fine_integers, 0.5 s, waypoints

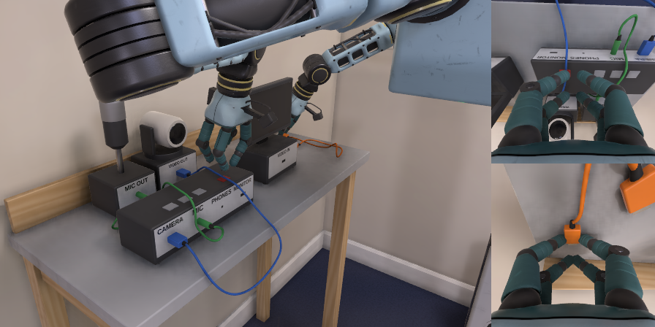R 560 -304 25, 49 9 -87, -17 99 0, 15, tips 18 -16 130, 19 15 131, -19 5 130, -19 -5 130. L 386 158 129, 21 0 -98, -1 100 0, 9, tips 18 13 131, 19 -12 131, -19 -13 131, -19 13 131. Base. Camera -66 675 417, 56 -73 -40, -79 -61 0
56002,-30422,2531,-2209,26164,633,1523,1845,-1634,13006,1857,1509,13061,-1857,508,13020,-1857,-549,13011,38580,15813,12947,-127,29252,40,928,1849,1309,13110,1857,-1239,13092,-1857,-1301,13101,-1857,1259,13079,0,0,0

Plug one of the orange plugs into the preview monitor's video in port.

56208,-31019,2331,-1938,26135,523,2817,1845,-2429,13030,1857,2268,13080,-1857,1613,13065,-1857,-1605,13055,38566,15921,12963,-142,29153,-16,1027,1850,1373,13117,1857,-1341,13092,-1857,-1352,13101,-1857,1378,13080,-19,34,4
